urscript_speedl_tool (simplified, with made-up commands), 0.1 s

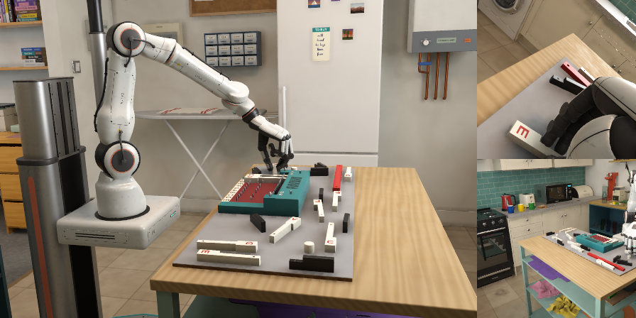R 117 398 1597, 0 100 1, 100 0 -6, 9, tips 21 51 177, 34 81 178, 9 82 178, -14 57 93, -30 56 83. Base. Camera 434, -1 22 97, 100 3 0

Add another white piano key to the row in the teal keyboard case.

speedl(in_tool([0.001, 0.002, -0.050, 0.00, 0.00, 0.00]), a=5)
rq_move(255)
set_thumb([0.000, 0.000, 0.000])
set_index([0.000, 0.000, 0.000])
set_middle([0.000, 0.000, 0.000])
set_ring([0.000, 0.000, 0.000])
set_little([0.000, 0.000, 0.000])
set_base([0.000, 0.000, 0.00])
